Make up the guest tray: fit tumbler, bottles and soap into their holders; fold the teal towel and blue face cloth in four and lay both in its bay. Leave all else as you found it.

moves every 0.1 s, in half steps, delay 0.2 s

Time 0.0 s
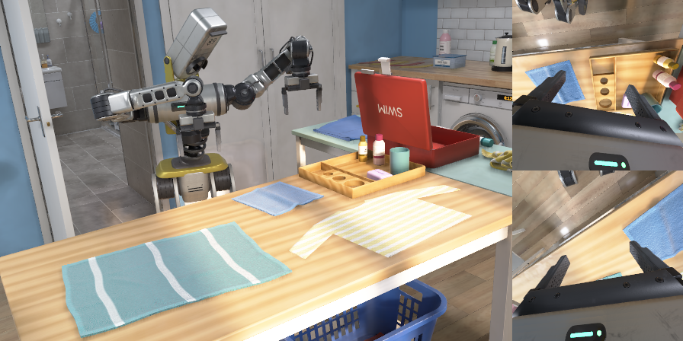C518 R448619663500600500598500519110e377575667 L538602713500600500598500519110e544554784

hold
B500500495
B500500483
B500500467
R497500500 L499500498 B500500452
L498500497 B500500440
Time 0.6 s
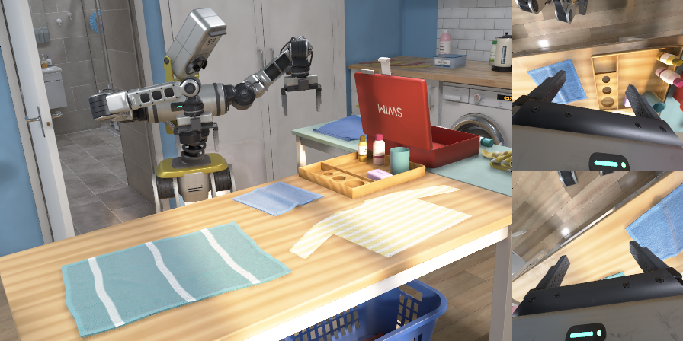C518 R443619663500600500599500514110e372575669 L535602707500600500599500514110e545554779

B500500433
R499500499 B500500431
B500500434
B500500442
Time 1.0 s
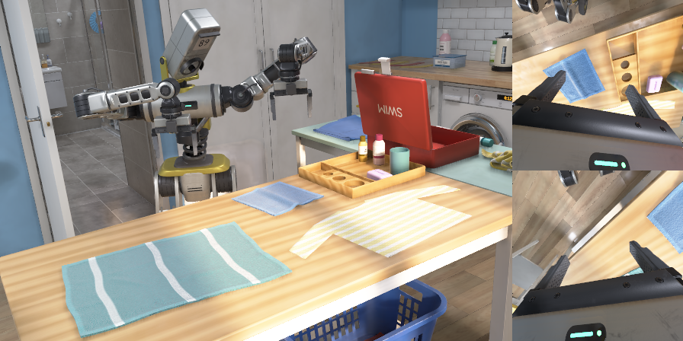C518 R421619661500600500600500492110e355575682 L521602685500600500600500492110e545553755

B500500453
R502500501 L502500501 B500500467
B500500484
R504500501 L503500502 B506500496
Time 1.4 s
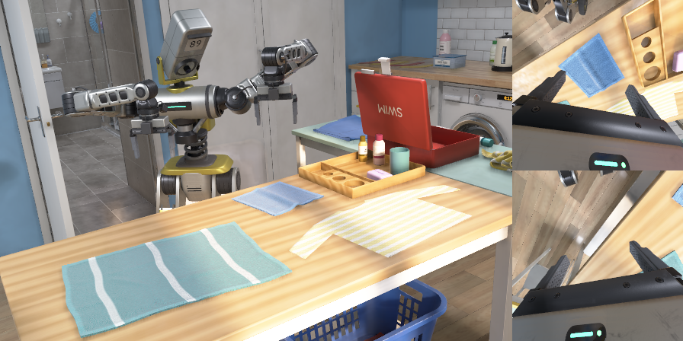C518 R409619663500600500598500480110e344575693 L510602674500600500598500480110e543553738

B520500501
B536500501
B547500501
R498502496 B551500500
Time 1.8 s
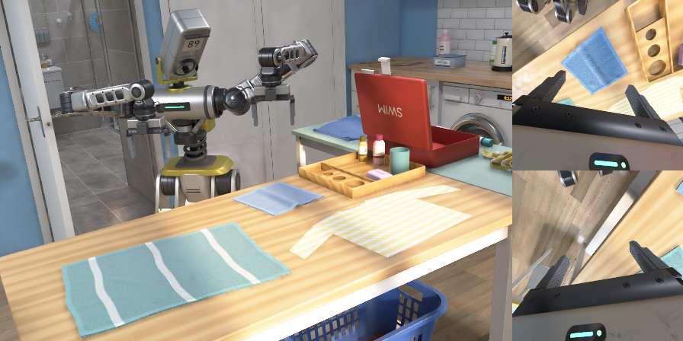C518 R407618656500600500598500480110e343575686 L509602667500600500598500480110e542554731

B547500500
B535500500
B519500500
hold
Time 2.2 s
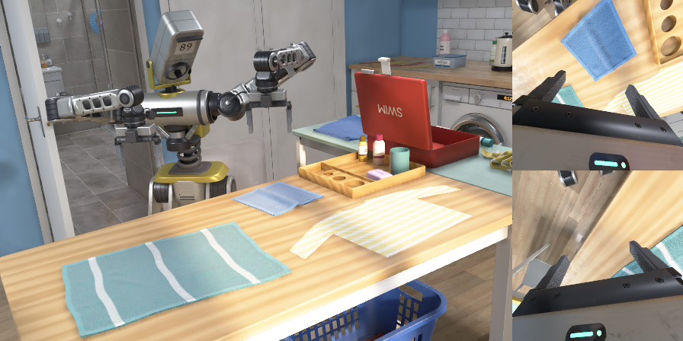C518 R403619635500600500598500480110e339575667 L504603646500600500598500480110e538554711

hold
hold
hold
hold
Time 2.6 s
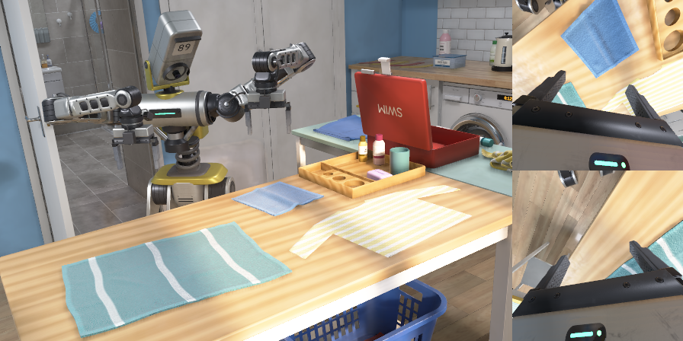C518 R403619635500600500598500480110e338575666 L505602646500600500598500480110e537554710

hold
B500500501
B500500509
B500500524
L502500501 B500500540
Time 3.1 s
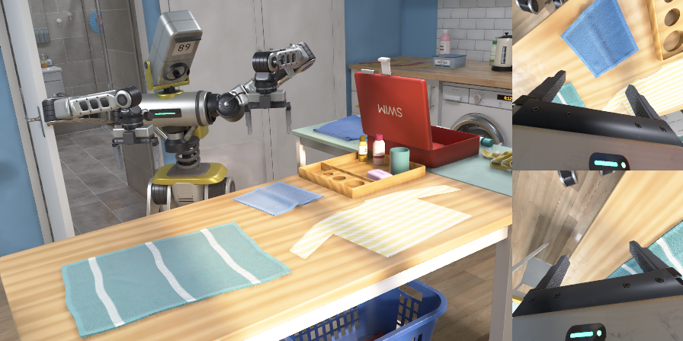C518 R404619635500600500598500481110e339575665 L505602647500600500598500481110e538554711

R503500500 B500500553
L502500501 B500500562
R502500501 L502500501 B500500568
R501500501 B500500571
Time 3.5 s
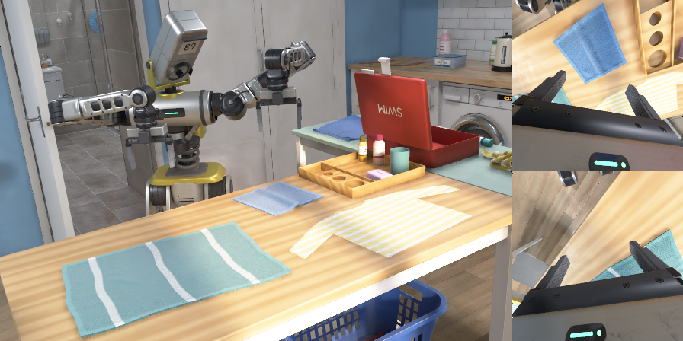C518 R421619633500600500600500498110e350575653 L519602663500600500600500498110e540554729

B500500569
B500500563
B500500554
B500500542
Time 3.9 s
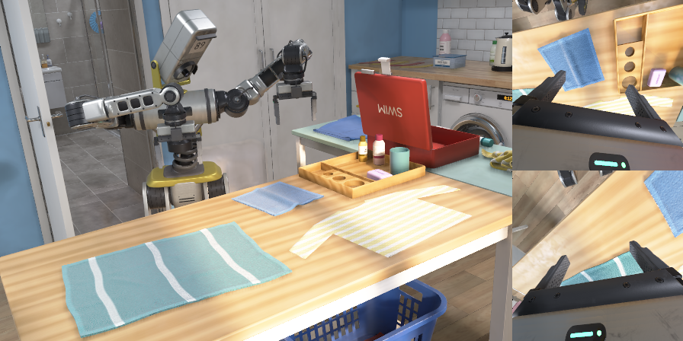C518 R440619635500600500599500516110e369575641 L531602682500600500599500516110e538554753

B500500527
R497500499 L499500498
L498500497
hold
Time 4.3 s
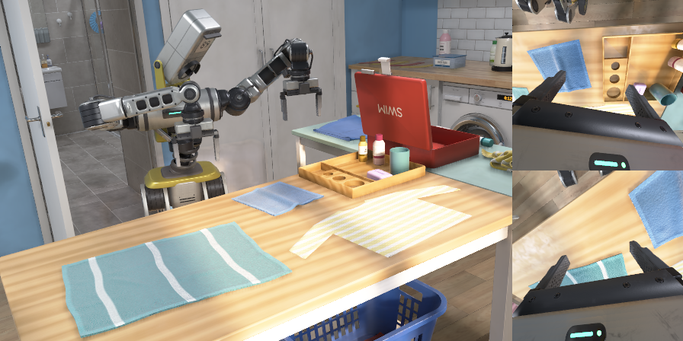C518 R448619637500600500597500525110e377575636 L535602691500600500597500525110e536554763

hold
R500500500
hold
hold
R457496470500524500500 L526510517497486499500
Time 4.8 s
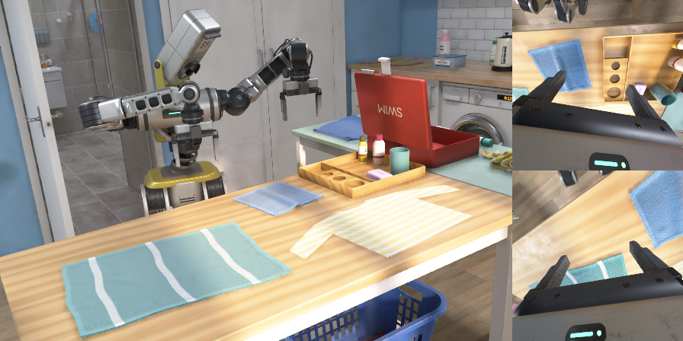C518 R448619637500600500597500524110e376575636 L535602691500600500597500524110e536554763

R413494440500546500500 L553518534496472498500
R391492425500558500500 L561522540495466496500
R387492423500560500500 L567522542495464496500
R386492421500562500500 L570524544496464498500
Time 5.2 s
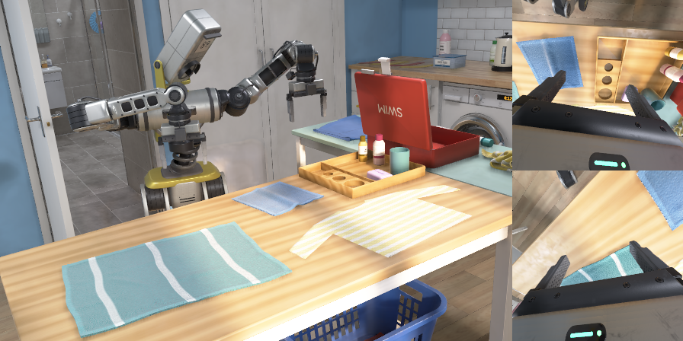C518 R430617624500600500600500491110e362576636 L545606698502600497590499543110e535557769

R386492421500562500500 L569524543495464496500e476496530
R386492421501562502500 L559520537495468496500
R386492421499562503500 L549516531496474498500
R388492420498560501500e452498521 L537512522499482498500
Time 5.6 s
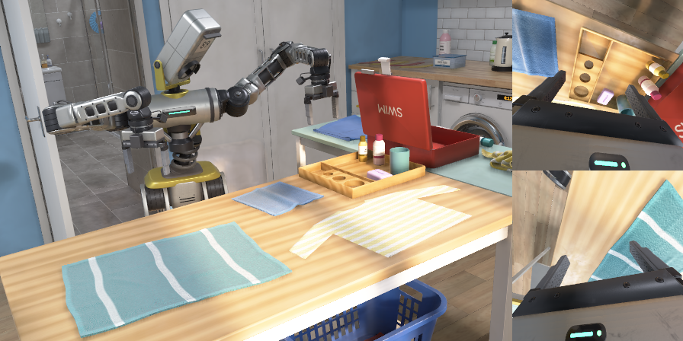C518 R405616607500600501585500447110e345577640 L559611706505600494577500564110e530557776

R390492424500558500500e463494520 L526508517499486498500
R401494431500554500500 L513504511
R421494445498544501500 L507502503
R456498468498524501500
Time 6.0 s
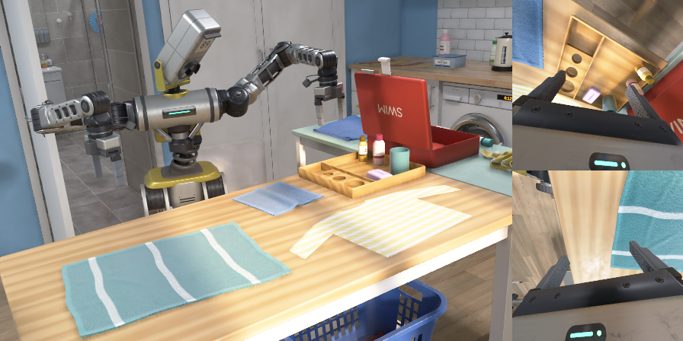C518 R385614593501600501559500419110e337577644 L564612709506600494571500570110e529557778

R487500489 L500502500500500500500
hold
hold
R500500500
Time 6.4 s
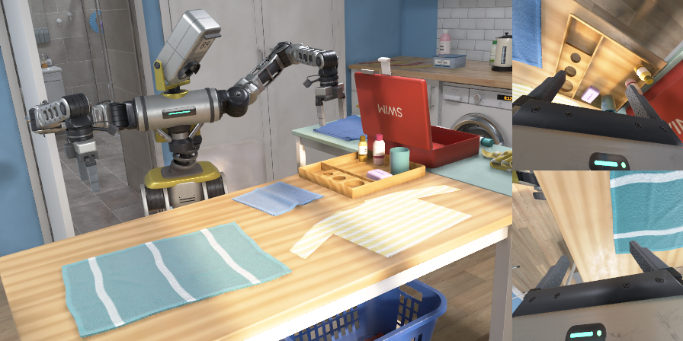C518 R379614589500600500550500413110e336577645 L564613709506600494571500570110e529557778

hold
E492499
E470497
E446495
E434495
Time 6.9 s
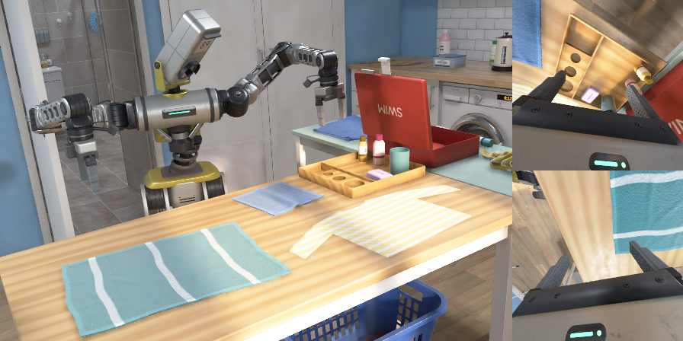C518 R379614589500600500550500414110e336577645 L564613709506600494571500570110e529557778

E445496
hold
hold
hold
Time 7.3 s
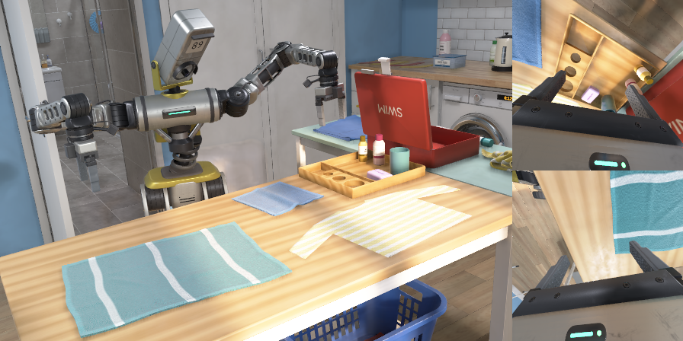C518 R379614589500600500550500414110e336577645 L564613709506600494571500570110e529557778

hold
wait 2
L506502497499498499496
L538514486495492493500
L573528474492486488496
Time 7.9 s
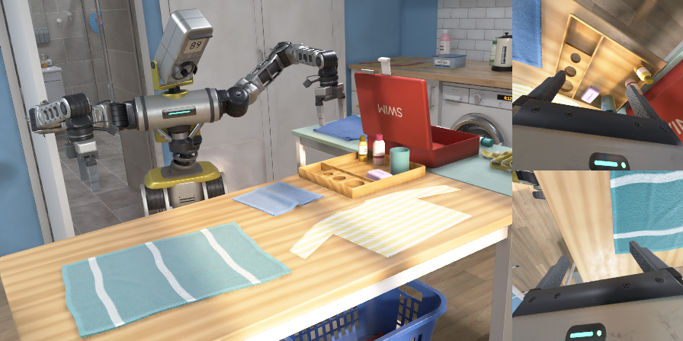C518 R379614589500600500550500414110e336577645 L564613709506600493571500571106e529557778

L593538467489482485500
L600540462487480482496
L602538463486478479500
L602538463488478481496
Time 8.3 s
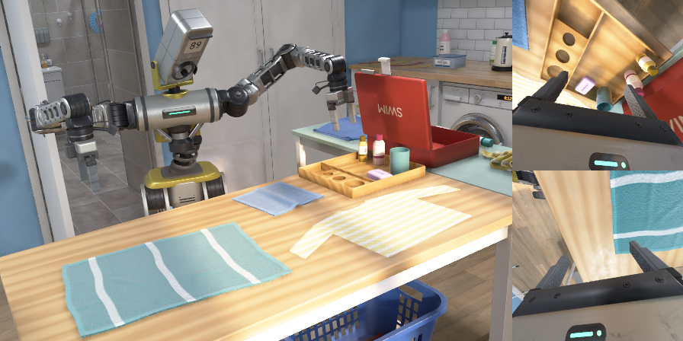C518 R379614589500600500550500414110e336577645 L580619704516598489563499578098e536562772

L602538463487480482500
L599538463487480482497
L586530468489482482500
L568524476491486486500
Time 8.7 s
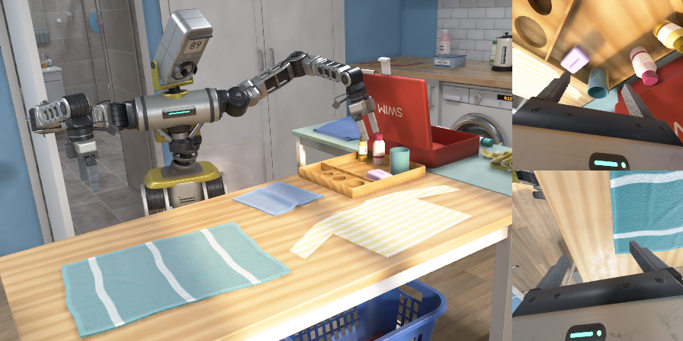C518 R379614589500600500550500414110e336577645 L604628695532593483548499588091e544570763

R500500500 L540514486494492492500
L517504494
L504498498
hold
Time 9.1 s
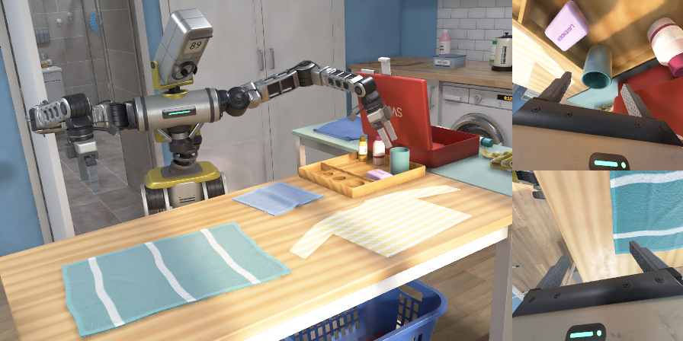C518 R379614589500600500550500414110e336577645 L613632692539590481542500591091e548576759

hold
L514528494
L529556486
L535574480
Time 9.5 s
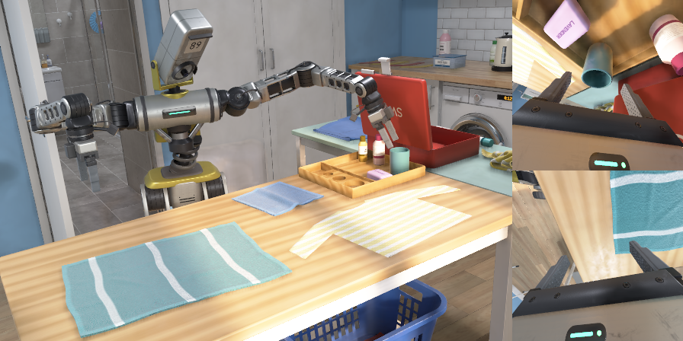C518 R379614589500600500550500414110e336577645 L615633691539590481542500591091e548577758

L532570483
L524554489
L515532495
L507514498
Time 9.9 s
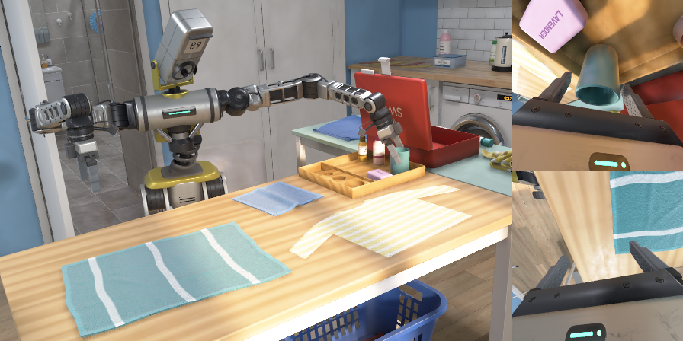C518 R379614589500600500550500414110e336577645 L621648688539590481542500591091e552589751

hold
hold
L499500499500500500467
hold
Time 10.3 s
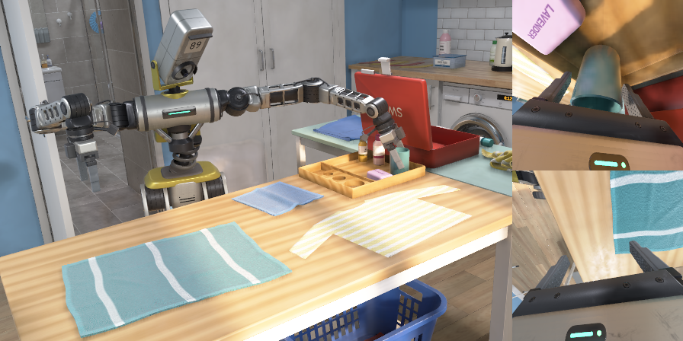C518 R379614589500600500550500414110e336577645 L622650688539590481542500591089e552590750

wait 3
L500500500500500500492
hold
hold
L499462499
L493430496
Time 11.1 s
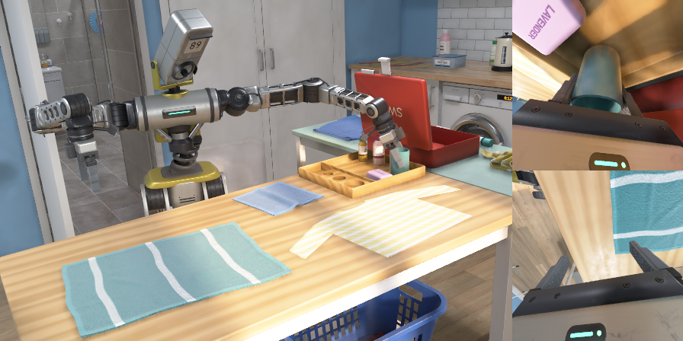C518 R379614589500600500550500414110e336577645 L622649687539590482542500591066e552590750

L468426481499496499500
L439452463500492500500
L422476452500490500500
L416492447500490500500
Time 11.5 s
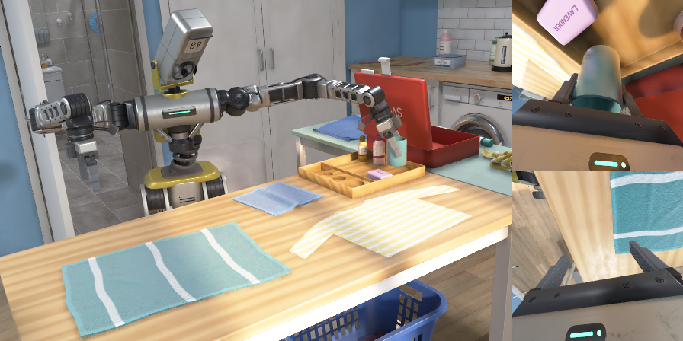C518 R379614589500600500550500414110e336577645 L615637683540590483540500592066e551587752

L413498447500492500500
L413500447500492500500
L413500447500490500500
L413502447499490501500
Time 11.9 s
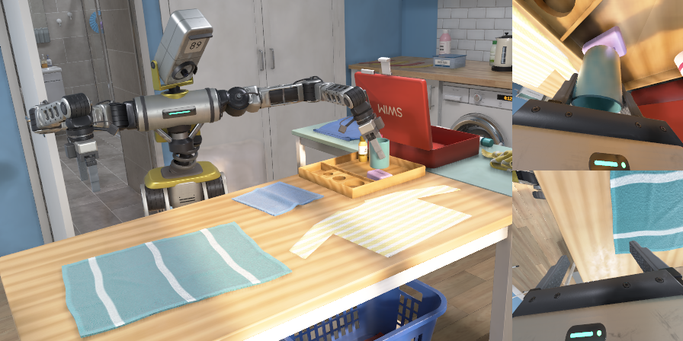C518 R379614589500600500550500414110e336577645 L597636672542590486533500594066e552592749

L417508448500490500500
L427516455500492500500
L454528471
L481536491
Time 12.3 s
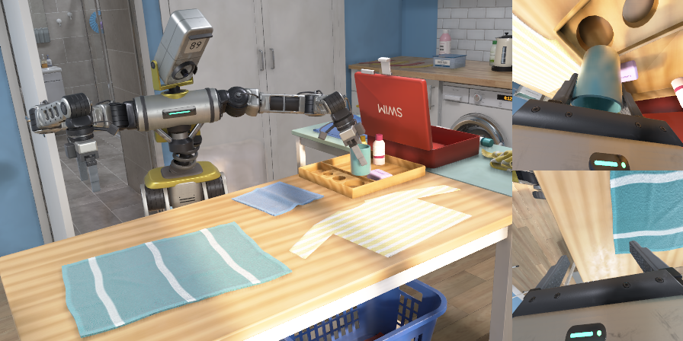C518 R379614589500600500550500414110e336577645 L578639660543590488526500597066e552605738

L497526500
hold
hold
hold
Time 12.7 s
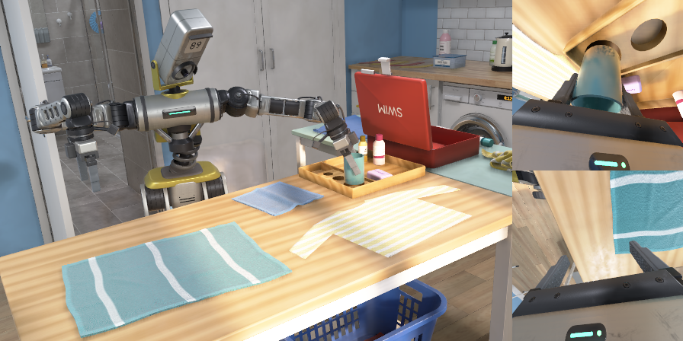C518 R379614589500600500550500414110e336577645 L577643660542590488526500596066e552607737

L500500500
L500504500
L500508500
L499510501
L500510500
L500510500
